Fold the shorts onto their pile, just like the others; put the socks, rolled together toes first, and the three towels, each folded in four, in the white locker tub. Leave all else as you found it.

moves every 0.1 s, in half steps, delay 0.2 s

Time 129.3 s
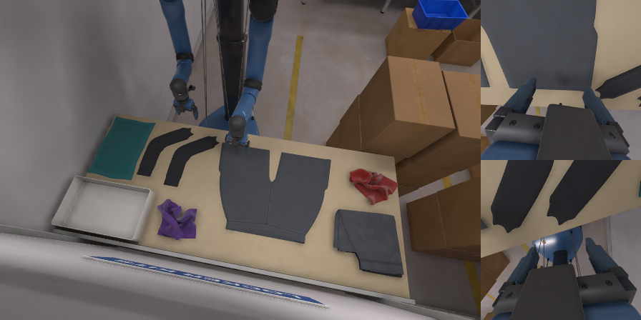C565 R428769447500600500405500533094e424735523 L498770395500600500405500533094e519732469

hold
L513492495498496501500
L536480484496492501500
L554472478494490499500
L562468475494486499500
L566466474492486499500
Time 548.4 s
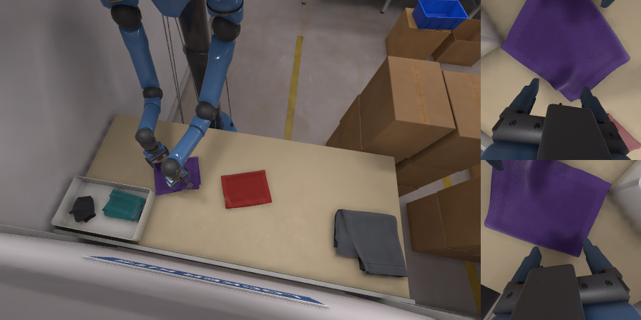C565 R398779378505599488423496436083e386740462 L425780352494599510576497565084e462722419

R525510516498530497500 L484508500502530503500
R527510515499530496500 L486508501502530503500
R525508513499528496500 L487508503502528503500
R527508512498526497500 L487508503502526503500
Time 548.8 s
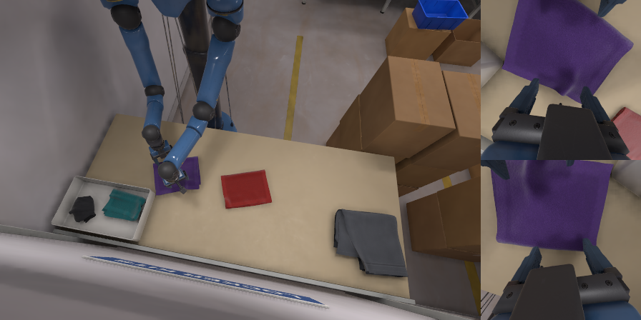C565 R404782382505599485410498456083e387742467 L421782352495599514590498544084e459718416

R527508512499524498500 L488508504502524503500
R525506509500522497500 L488506504501522502500
R514504505 L492504503500514500500
R504502502499504498500
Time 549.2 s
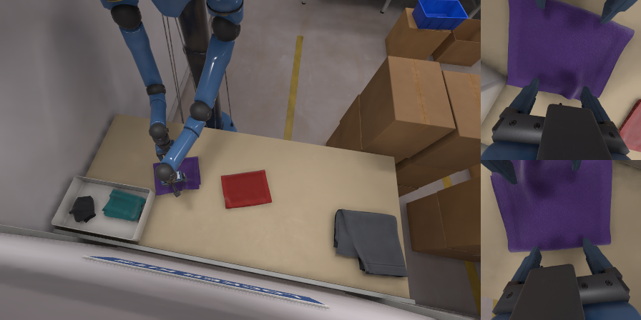C565 R410784385503599484403499475083e388743470 L418784353496598517597500525084e457715414

hold
hold
hold
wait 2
L502500499
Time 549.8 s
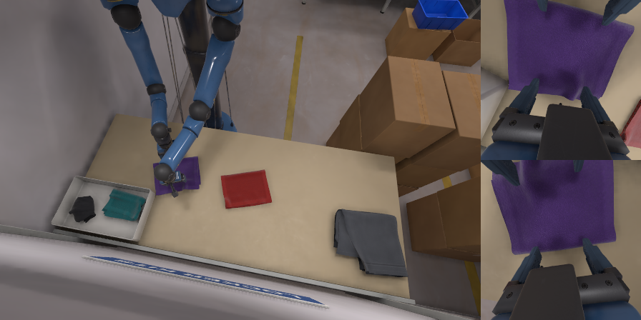C565 R411784385504598483402500479083e388743470 L418784353497599517598500521084e456714413

hold
hold
hold
R500510500 L497510500
R500522500500500500496 L497522500500500500496
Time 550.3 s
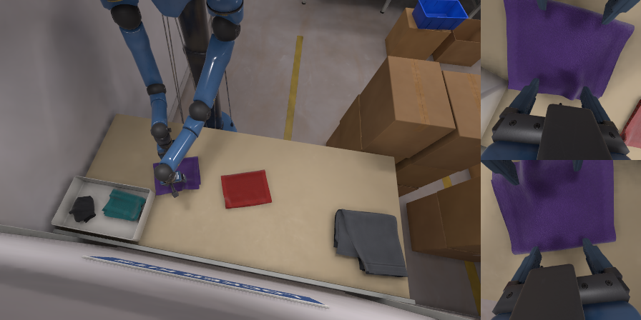C565 R411784385504598483402500479083e388743470 L418784353497599517598500521084e456714413

R497530500 L496530501
R496532498500500500494 L496532501500500500494
R498530497 L496530498
R499524498 L497526500
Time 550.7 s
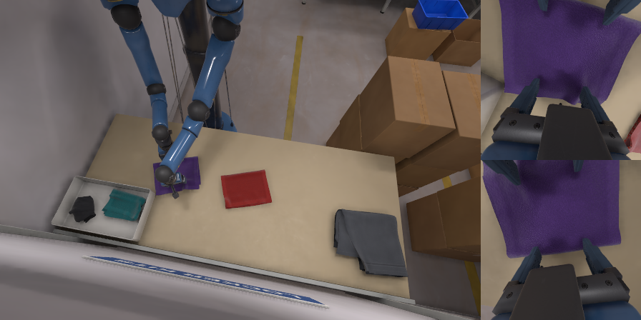C565 R410789385504599483402500479083e388743471 L417789353497598517598499521078e455712412

R500512500
L500504500
L500500500
R500500500
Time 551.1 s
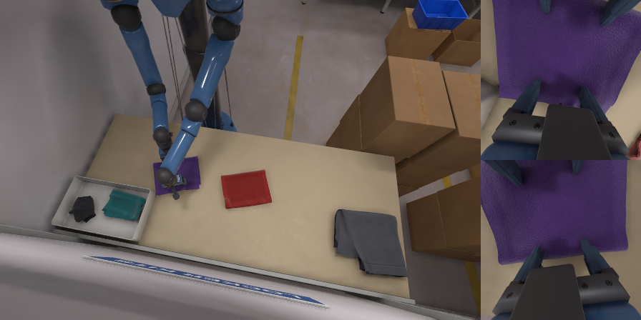C565 R410794384504598483402500479077e388743471 L417794353497598517598499521078e453707409

hold
hold
hold
R500502500 L500502500
R500504500 L500504500
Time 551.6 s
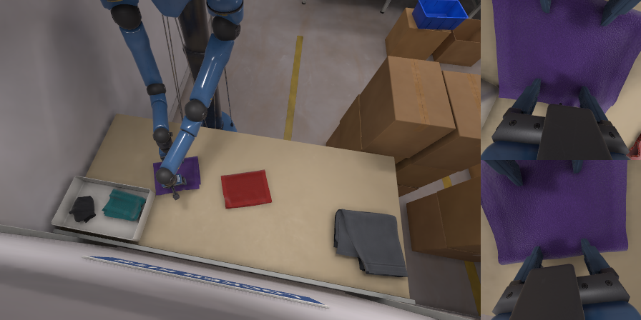C565 R410794384504598483402500479077e388743471 L417794353497599517598499521078e453707409

hold
R500502500
R500504500 L501504502
hold
